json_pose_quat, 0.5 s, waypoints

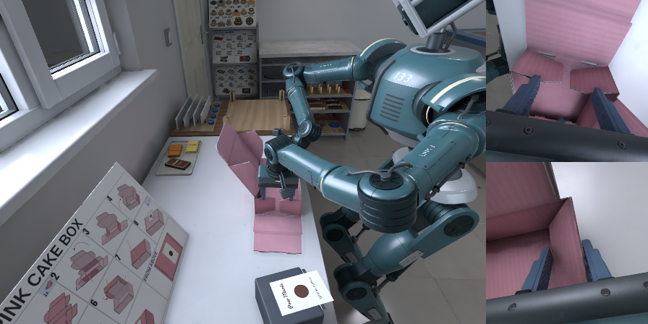R 430 -93 31, 58 -6 -81, -9 -100 0, 43. L 433 106 77, -3 -28 -96, 99 -11 0, 73. Base. Camera 512 782 641, 3 -84 -54, -100 -1 -4
{"right": {"position": [0.430, -0.093, 0.031], "rotation": [0.015, 0.951, -0.044, 0.307], "gripper": 0.043}, "left": {"position": [0.433, 0.106, 0.077], "rotation": [0.095, 0.737, 0.661, -0.104], "gripper": 0.073}, "base": [0.000, 0.000, 0.000]}

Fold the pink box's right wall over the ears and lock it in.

{"right": {"position": [0.430, -0.108, 0.030], "rotation": [0.015, 0.951, -0.044, 0.306], "gripper": 0.009}, "left": {"position": [0.430, 0.108, 0.064], "rotation": [0.084, 0.738, 0.661, -0.106], "gripper": 0.074}}
